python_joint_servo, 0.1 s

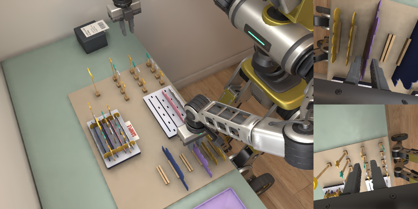R joints 135 69 -124 104 -73 95 -58, 398 -361 216, 0 0 -100, -100 1 0, 20. L joints 107 30 -119 111 -83 66 -15, 394 107 60, 0 0 -100, 100 -1 0, 20. Torso joints 380. Base. Camera 684 481 920, -24 -55 -80, -88 47 -6
right.servo_j([2.363, 1.205, -2.164, 1.817, -1.275, 1.661, -1.018])
right.gripper.move(0.020)
left.servo_j([1.873, 0.532, -2.080, 1.939, -1.443, 1.151, -0.264])
left.gripper.move(0.020)
torso.move(0.380)
base.move(0.000, 0.000, 0.000)

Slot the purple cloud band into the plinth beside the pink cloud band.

left.gripper.move(0.000)
